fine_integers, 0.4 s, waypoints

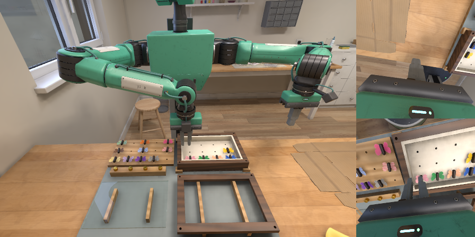R 516 13 100, 1 0 -100, -1 100 0, 14. L 488 412 164, 1 0 -100, 1 -100 0, 0. Base. Camera 1024 -4 528, -85 -2 -53, 0 100 -3
51618,1295,10004,-108,31313,35,1389,48800,41223,16404,31389,215,78,0,0,0,0

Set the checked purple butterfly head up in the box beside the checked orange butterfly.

52988,-13556,9801,-114,31341,-7,1389,48818,41197,16419,31401,214,73,13,-3,23,-1
